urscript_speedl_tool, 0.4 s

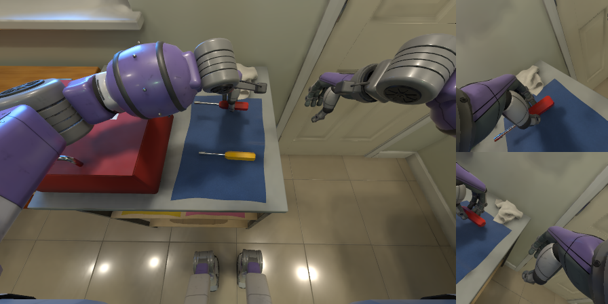R 227 354 316, -10 99 -1, -2 0 100, 38, tips 15 20 124, 21 73 126, 4 73 125, -12 74 122. L 14 388 373, 1 100 2, -16 2 -99, 20, tips 16 -29 124, 21 -63 126, 4 -63 125, -12 -61 122. Base. Head 0 62. Camera 1316, 0 88 47, 100 0 0

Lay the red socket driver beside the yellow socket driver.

speedl(in_tool([0.000, 0.000, 0.000, 0.00, 0.00, 0.00]), a=5) # right
rq_move(153) # right
set_thumb([0.000, 0.000, 0.000]) # right
set_index([0.000, 0.000, 0.000]) # right
set_middle([0.000, 0.000, 0.000]) # right
set_ring([0.000, 0.000, 0.000]) # right
speedl(in_tool([0.047, 0.136, 0.025, -0.01, 0.00, -0.06]), a=5) # left
rq_move(243) # left
set_thumb([0.000, 0.000, 0.000]) # left
set_index([0.000, 0.000, 0.000]) # left
set_middle([0.000, 0.000, 0.000]) # left
set_ring([0.000, 0.000, 0.000]) # left
set_base([0.000, 0.000, 0.000])
set_head([0.00, 0.00])
